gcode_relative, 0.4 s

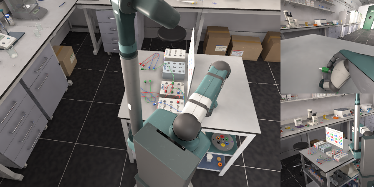R 589 95 -1, 38 55 -74, 81 -58 -1, 13, tips 17 27 106, 17 67 108, 6 43 74. Base. Camera -366 -159 1173, 46 45 -76, 66 -75 -5

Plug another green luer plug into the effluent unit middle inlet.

G91 G1 X0.0 Y0.0 Z0.0 A0.0 B0.0 C0.0 S4.5
M100 (thumb) 1.0 5.2 -0.1
M100 (index) 1.1 -7.0 -0.1
